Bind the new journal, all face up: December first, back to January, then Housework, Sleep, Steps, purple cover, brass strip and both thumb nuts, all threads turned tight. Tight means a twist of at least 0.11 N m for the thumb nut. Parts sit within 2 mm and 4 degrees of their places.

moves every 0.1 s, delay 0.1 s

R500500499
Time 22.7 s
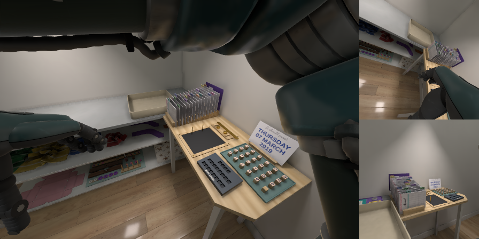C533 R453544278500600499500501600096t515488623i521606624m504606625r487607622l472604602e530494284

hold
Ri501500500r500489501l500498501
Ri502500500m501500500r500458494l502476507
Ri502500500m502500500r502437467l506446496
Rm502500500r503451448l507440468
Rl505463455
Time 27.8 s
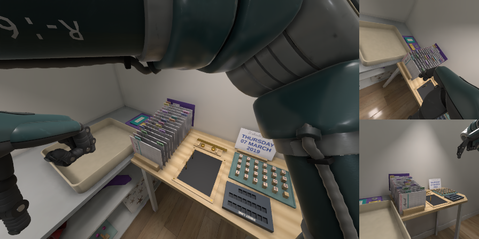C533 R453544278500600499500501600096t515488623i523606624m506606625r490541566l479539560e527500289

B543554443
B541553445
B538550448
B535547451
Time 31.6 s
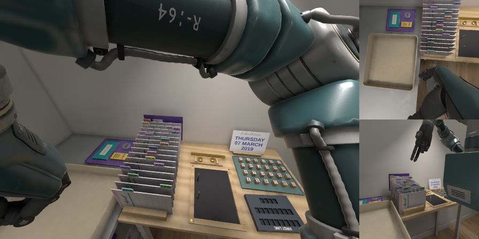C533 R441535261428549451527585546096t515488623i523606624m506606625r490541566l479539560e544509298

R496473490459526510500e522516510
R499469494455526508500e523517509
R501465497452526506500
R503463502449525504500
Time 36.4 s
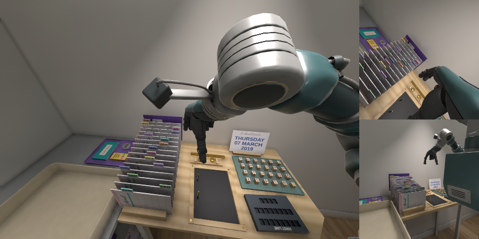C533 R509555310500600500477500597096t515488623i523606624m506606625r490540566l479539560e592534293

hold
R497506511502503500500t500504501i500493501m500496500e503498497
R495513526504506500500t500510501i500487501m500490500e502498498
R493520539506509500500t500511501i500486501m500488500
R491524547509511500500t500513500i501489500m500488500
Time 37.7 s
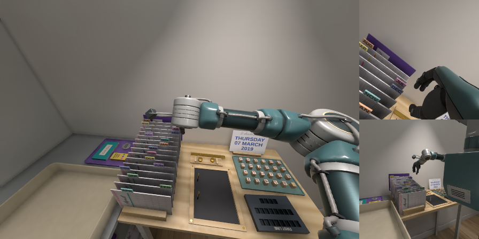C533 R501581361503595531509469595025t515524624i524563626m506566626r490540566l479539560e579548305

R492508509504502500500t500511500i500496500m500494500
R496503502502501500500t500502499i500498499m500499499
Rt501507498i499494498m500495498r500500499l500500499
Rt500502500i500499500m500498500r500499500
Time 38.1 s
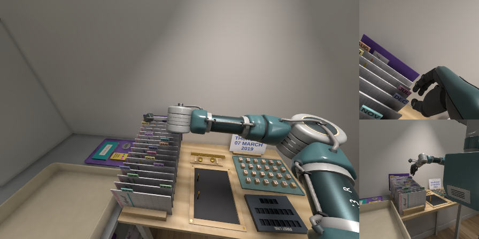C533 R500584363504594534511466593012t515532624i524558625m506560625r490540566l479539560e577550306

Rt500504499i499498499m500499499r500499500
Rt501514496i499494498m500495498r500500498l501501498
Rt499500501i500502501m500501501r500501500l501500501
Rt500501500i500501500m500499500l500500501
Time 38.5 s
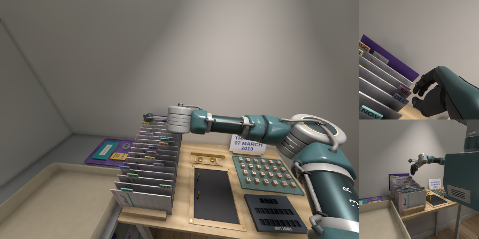C533 R500584363504594534511466593000t516542622i523553624m506555623r490540565l479539558e577550306

R498500499t499494502i501504501m500503501r500500501
R490504498m500502501
R483510497500499500500
R483516497
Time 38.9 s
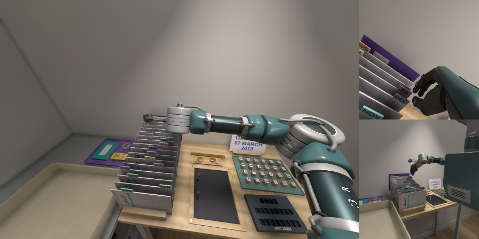C533 R497585363503594534511466593007t515536624i524557625m506558625r490540566l478539559e574552308

R488518498
R494516498
R498511498
R499507498
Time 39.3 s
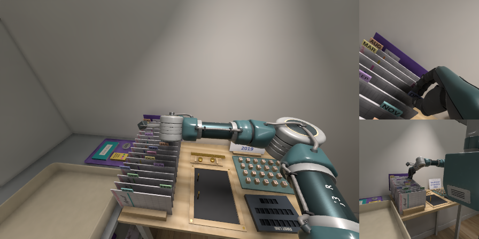C533 R493592363503594534510466593007t515536624i524558625m506559625r490540566l478539559e572555309

R499503499
hold
hold
Rt500502500i500498500m500497500
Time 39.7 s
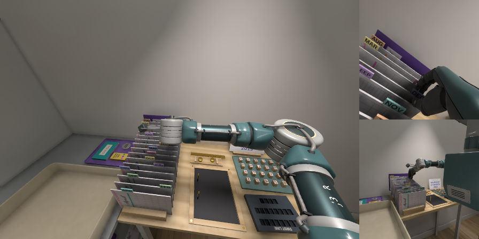C533 R493593363503594534510466593007t515536624i524558625m506559625r490540566l478539559e572556309

Rt500504500i500496500m500495500
Rt500504500i500495500m500495500
Rt500504500i500495500m500495500
Rt501503499i499499499m500498499
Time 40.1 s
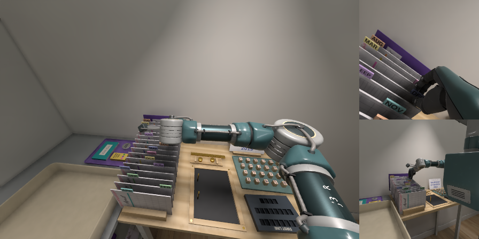C533 R493593363503594534510466593001t515538624i524554626m506554626r490540566l478539559e572556309

Rt502512495i498495497m500495496r500500498l501500498
Rt502520491i497492496m499491494r500500497
Rt502521491i498490496m499490495l501500497
Rm499490495r500500497
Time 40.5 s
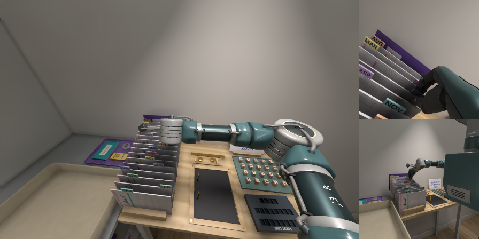C533 R493593363503594534510466594000t515541623i523554625m506554625r490540564l479539558e572556309

Rr500500497l501500497
Rr500500497
Rr500500497l500500498
Rr500500497l500500498
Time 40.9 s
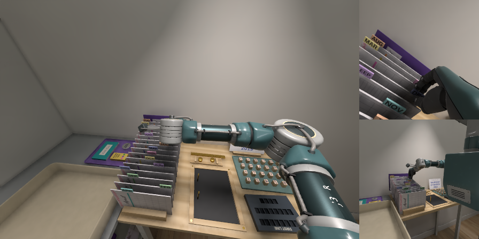C533 R493593363503594534511466594000t515541623i524553625m506554625r491540560l480539554e572556309

R499498499
R499489500496500500500e501490499
R500479501491500500500r499501499l500501499
R500471502482500501500
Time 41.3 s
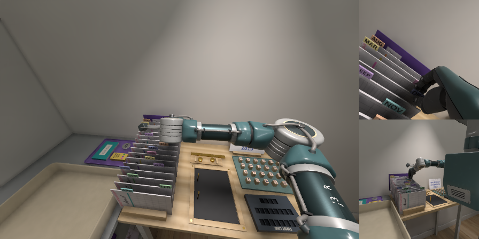C533 R494590363503595530511470595000t515540623i524553625m506553625r491540558l479539553e572552309

R502465503475500503500
R509454501480500503500r500501499l500501499
R517444498489499502500
R522440496e508471491
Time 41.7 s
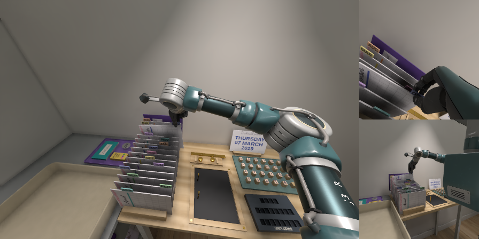C533 R498570362500600501510499599000t515540624i524553625m506553624r490541557l478541551e571543307

R523442495499501501500r500502499l500501499e510472489
R522451494497503506500
R522464491494506514500
R528484483490510521500
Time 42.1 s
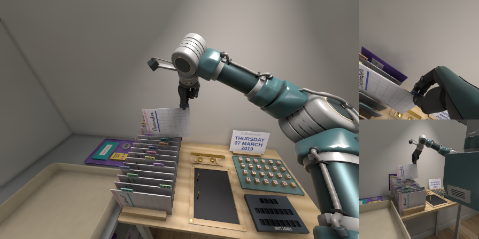C533 R506552361494600497513503599000t515540624i524553625m506553624r490543556l478542551e577536303

R533502472487513526500
R539515463485514527500
R543521458485514527500e558535461
R544524457484514525500e557533451
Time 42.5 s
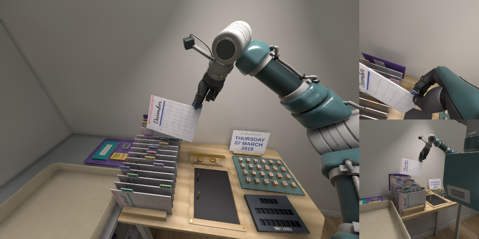C533 R519553348457589484525529592000t515540624i524553625m506553624r490543556l478542550e598548291

R544526457483515524500
R543529459482515523500t503520491m499493496
R542532459481516522500
R539536459480517521500
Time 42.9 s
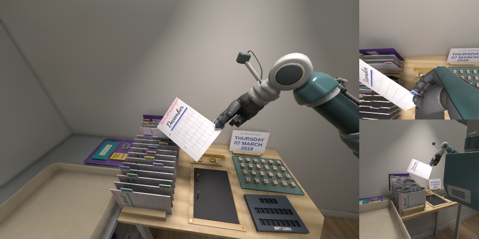C533 R539565329423560479529563572000t515540624i524553625m506552624r490543556l478542550e617560265

R534540458480518521500
R527545458481519520500t502521491m500494498
R520548458481519518500
R512551459482519515500
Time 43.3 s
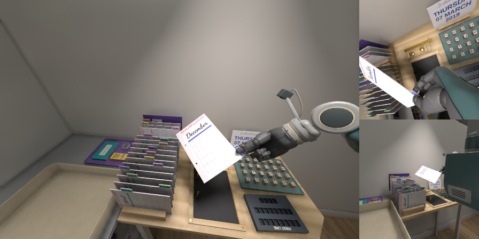C533 R550582312405529491523587543000t515540624i524553625m506552624r490543556l478542550e624557230

R506552462484519513500e494480445
R501550468486518511500
R497544475488516510500
R495536484490514507500
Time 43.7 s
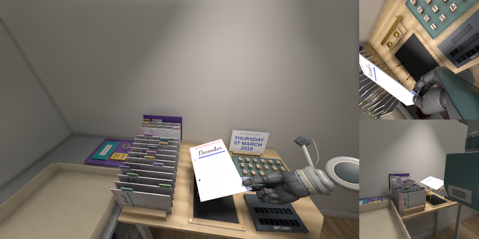C533 R551602300401512512514597518000t515540624i524553625m506552624r490543556l478542550e622550213

R495526491493511505500
R496514496496506503500
hold
hold
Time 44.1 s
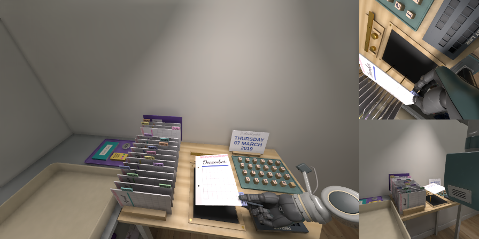C533 R550609298403508522510599510000t515540624i524553625m506552624r490543556l478542550e622549212

hold
hold
hold
R499499501i497490496m500495498
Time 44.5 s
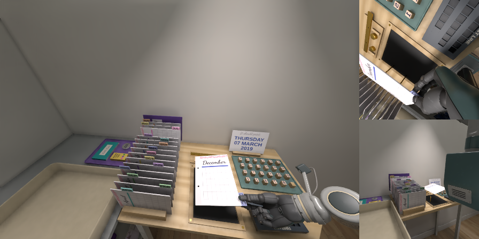C533 R550609298403508522510599510000t515540624i524553625m506552624r490543556l478542550e622549212

hold
hold
hold
R499508500501500501500
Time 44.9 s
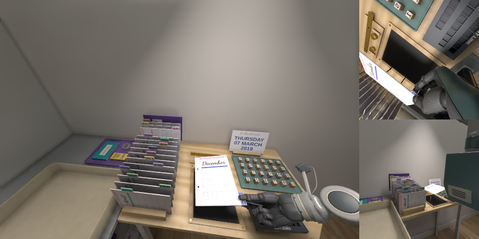C533 R550609298403508522510599510000t515540624i523554625m506552624r490543556l478542550e622549212

R499517500502500503500
R499521500502501504500
R500521500502501503500
R499521499502501503500
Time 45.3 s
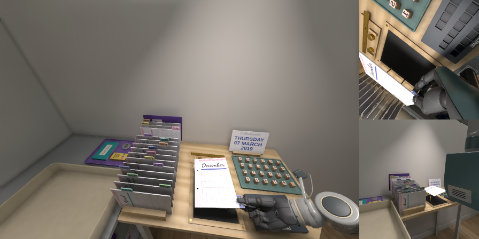C533 R550617298403503522506599512000t515540624i523554625m506552624r490543556l478542550e623551216

R500521500501500503500
R500518500499499503500
R501515500498499502500
R501510499
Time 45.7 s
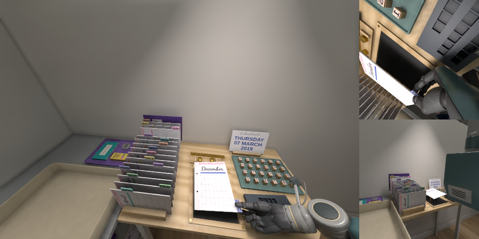C533 R551625298402499522501599511000t515540624i523554625m506552624r490543556l478542550e623555220

R502505499499500500500t501521491i498489495m499496498
R502502499
R502502499
hold
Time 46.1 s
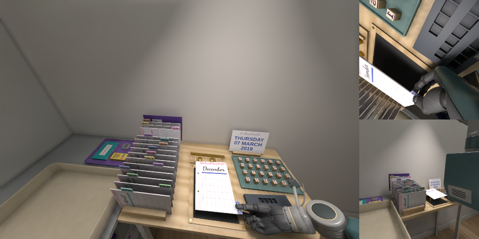C533 R552626298402499522501599510000t515540624i524553625m506553624r490543556l478542550e624555221

hold
hold
R499499499499501498500
R498499499498501496500
R498498499497501498500
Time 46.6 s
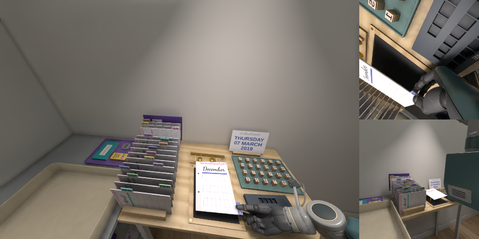C533 R552627298403502523504600509000t514540624i524553625m505553624r490543556l478542550e623554220

R498499498497501500500
hold
hold
hold
R497503500499500493500
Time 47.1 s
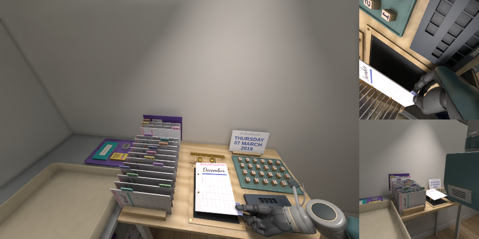C533 R552627298403503523504600506000t514540624i524553625m505553624r490543556l478542550e624554220

R496507500498500485500t501516494i498493497m500496499
R495508500497500478500t500505498i499498499m500499499
R494507500497500474500t500499500i500501500m500500499e501495511
R493506500497500472500t500498500m500501499e501502517
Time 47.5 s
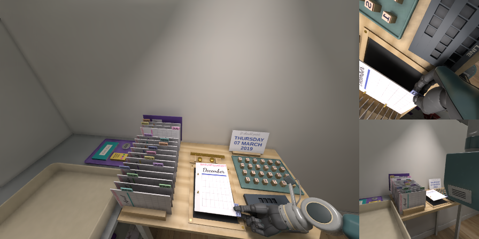C533 R551631298406526523527596502000t514540623i524555625m506554625r490543556l478542550e624552223

R494505500497500473500t500497500i500501500m500501500
R502501501499501482500t500498500i500501500m500502500
R510498500500501492500t500496500i500503499m500505500r500499501l500499501
R516497497t500495500i500504499m500506500r500499502l501497503
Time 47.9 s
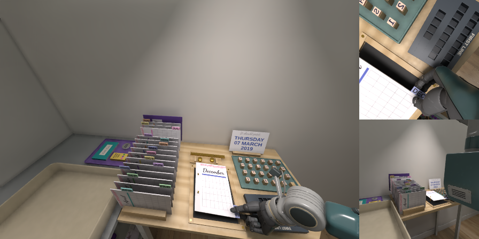C533 R552633298419554522555583500005t514536624i524557625m506556625r490543556l478542551e624554227

R519496496t501496501i500504500m500504501r500498506l500499504
R515491497r500499504l500499503
R507485499500499500500r500497504l501499505
R498482506502492497500m501500500r500498503l501499504
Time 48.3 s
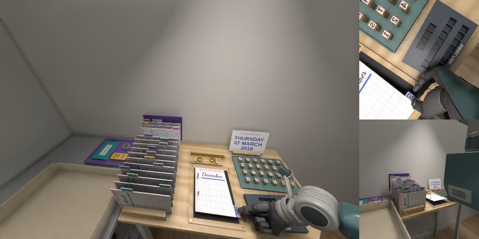C533 R558630297419555522556583500015t515532625i524561625m506561625r490541561l478540555e623549222

R491481515504484494500t500503500m501498500r500500505l501500504
R481478529507477492500t500503499m500499499
R470473540509474491500t501510497i499497499m500496498r500501501l500501500
R461469544510474490500t500502500i500497500m500498500r500500501l500500501
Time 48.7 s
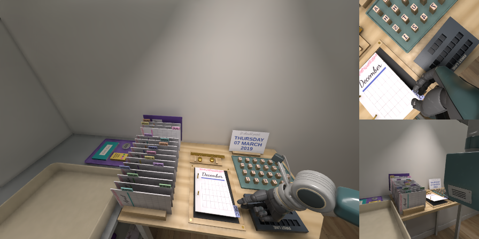C533 R552620307422562503561575525009t516536624i524561625m506559624r490540566l479539559e624560234

R458466543510476489500t500504499i499499500m500498500r500500499l500499500
R456463538511477488500t501510496i499496498m499495498r500500497l500500498e477531575
R454460533512477487500t499497501i500501501m500501501r499500500l501500500e471517574
R454458529512476486500t500502500i500499500m500499500r499500500l500501500
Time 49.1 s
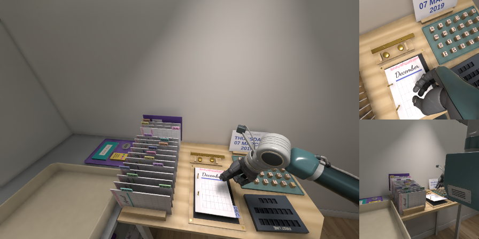C533 R537607321433574489559561553000t516543621i523557624m506555623r490540564l479539558e616574266

R454458528513476485500t500507498i500496499m500496499r500501498l500501498
R453459529513476484500t500496501i501500500m500501500r500500501l500500501
R452461530514476483500t499492502i501502501m500503501
R450468532514476481500r500500502l500500501e451462547
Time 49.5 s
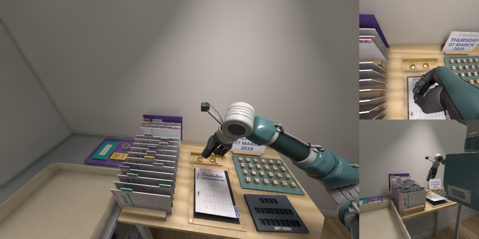C533 R519590334457589484546536581000t516541623i524557624m506556624r490540565l479539559e596569293

R449477534514477480500l500500501e451461539
R450488531513479481500e451472531
R451499525511482483500e452485525
R459505517509486487500e462491517
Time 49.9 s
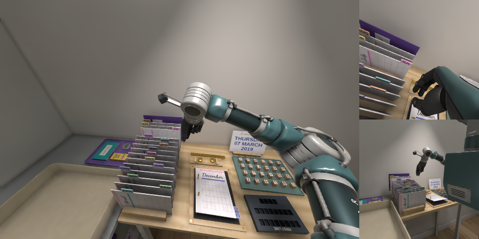C533 R498583349491599494519507598008t515535624i524558625m506558625r490540566l479539560e575556308

R468508509507490491500
R481508502504495495500
hold
hold
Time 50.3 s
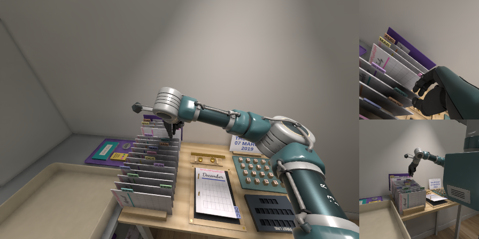C533 R489585352501600500511500599008t515535624i524558625m506558625r490540566l479539560e567555311

hold
hold
hold
hold
hold
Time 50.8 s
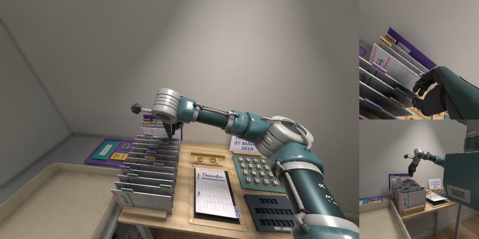C533 R489586352500600500511500599008t515535624i524558625m506558625r490540566l479539560e567555311

hold
R510497494498494500500
R522493488496487501500
R530493476493480503500
R531498464492474503500
R528511460492470504500
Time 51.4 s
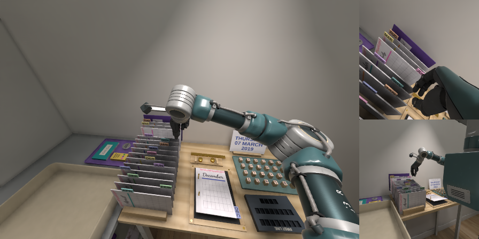C533 R499584345498600493489507599008t515535624i524558625m506558625r490540566l479539560e583558303

R524523461493468505500
R522534464495468505500
R522540466497470505500
R522543466499472504500e538522456
